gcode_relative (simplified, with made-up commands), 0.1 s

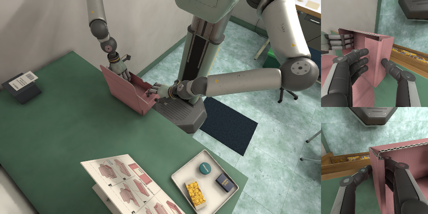R 450 -181 802, -2 24 -97, -2 97 24, 5, tips 0 -13 145, 23 10 146, 0 10 147, -23 11 146. L 443 43 858, 4 -67 -75, -4 74 -67, 29, tips 0 24 145, 23 -22 147, 0 -22 146, -23 -22 147. Base. Camera 867 365 1577, -46 -30 -84, -63 78 7

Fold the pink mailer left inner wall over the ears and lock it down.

T1 G91 G1 X0.0 Y0.0 Z0.0 A0.0 B0.0 C0.0 S0.0
T2 G91 G1 X-0.1 Y-2.9 Z-3.8 A4.7 B0.2 C0.0 S27.1
